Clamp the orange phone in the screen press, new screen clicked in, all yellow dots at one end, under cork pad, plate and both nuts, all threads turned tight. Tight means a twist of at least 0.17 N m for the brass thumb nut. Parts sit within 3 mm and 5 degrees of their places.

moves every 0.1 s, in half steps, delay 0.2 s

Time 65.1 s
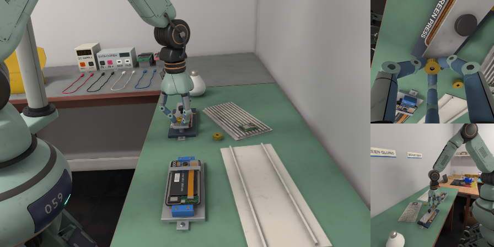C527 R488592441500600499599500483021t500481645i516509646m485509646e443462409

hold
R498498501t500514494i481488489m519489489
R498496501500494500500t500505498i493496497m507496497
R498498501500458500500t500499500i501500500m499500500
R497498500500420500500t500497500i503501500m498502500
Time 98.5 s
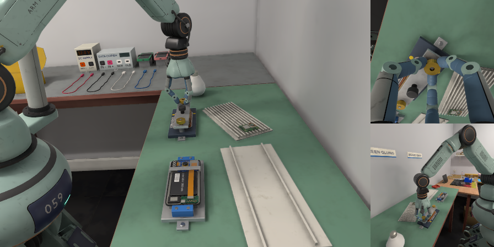C527 R490592479500600500600500500020t500482646i516509646m484509645e446473430

hold
hold
R500498500t500515493i481490489m518489490
R500496500500492500500t500505498i493496497m507496497
R500496500500458500500t500499500i501500500m499500500
R500496500500420500500t500497500i503501500m498502500
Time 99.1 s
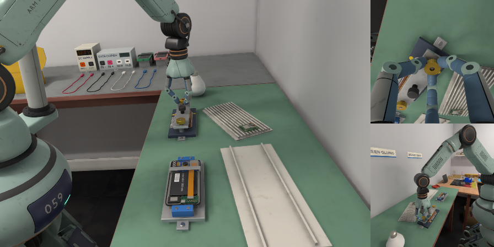C527 R490592479500600500600500501021t500482646i516509646m483509646e445473429

R499498498500404500500t500495500i504502500m497503500
R500500500500402500500t500491500i508504500m493505500
R500500500500402500500i509505500m493505500
R500500500500400500500i506503500m495503500
R500500500500400500500i502502500
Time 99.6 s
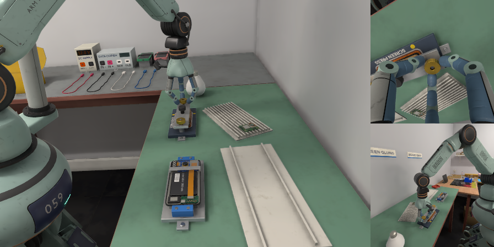C527 R490592479500600500565500576038t500472647i523513646m477513646e445473429

R500500500500400500500
R500500500500402500500
R500500500500402500500
R500500500502402499500
R500500500502400499500
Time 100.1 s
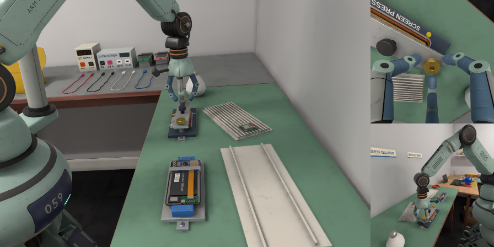C527 R490592479499600500486500599043t500471646i526515646m475515646e445473429

R500500500499400498500
R500500500499402498500
R498500501500402500500
R500500500500402500500
R500500500500400500500
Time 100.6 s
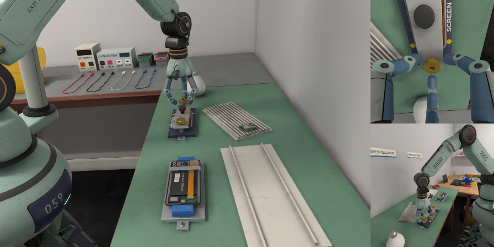C527 R490592479500600500412500547043t500471646i526515646m475515646e445473429

R499500498500408500500
R490500498500444500500
R481500493500480500500
R483500480
R489500468
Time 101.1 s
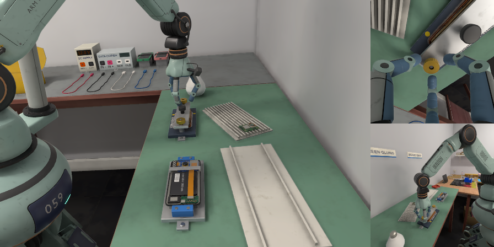C527 R489592478500600500403500477043t500471646i526515646m475515646e444472429

R480502467500500500500
R471500478t500504499
R465500496t500505499
R468500514t500506499
R475500532t500506499
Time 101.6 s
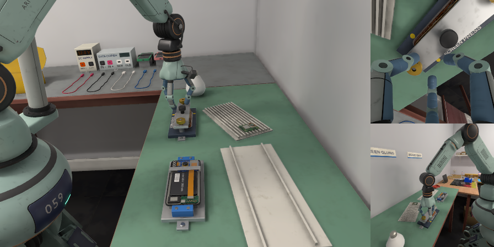C527 R483592472500600500403500477045t500467647i525515646m475515646e442467426

R486500546
R502500543
R517502536t500496501
R528502521t500495501
R534502503t500495501
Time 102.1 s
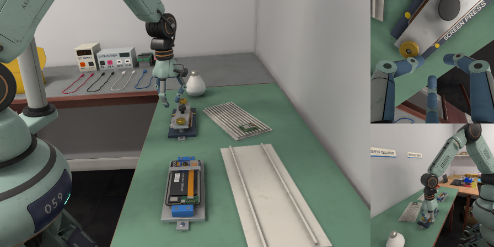C527 R479592480500600500403500477039t500476645i525515646m475515646e441470431

R532500486t500495501
R525500471t500495501
R512502458t500497501
R498502457
R483500464t500502500
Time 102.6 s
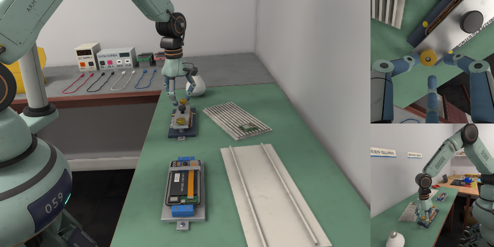C527 R487592478500600500403500477045t500468647i525515646m475515646e444471428

R472500479t500504499
R466500497t500504499
R468500514t500505499
R475500532
R485500547t500504499
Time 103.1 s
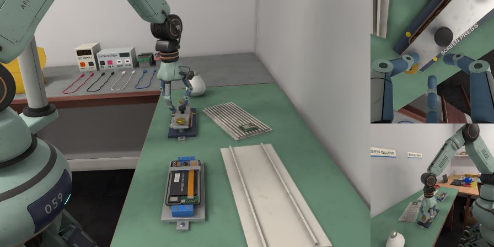C527 R481592472500600500403500478045t500468647i525515646m475515646e441467426

R503500547
R518502537t500496501
R530502520t500495501
R534500503t500494501
R532500486t500494501
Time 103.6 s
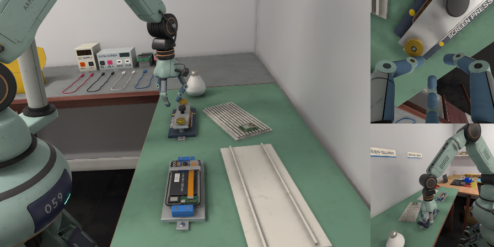C527 R481592482500600500403500477040t500474646i525515646m475515646e442471431

R527500470
R515502459t500497501
R498502457t500500501
R483500467t500502500
R473500481t500503500
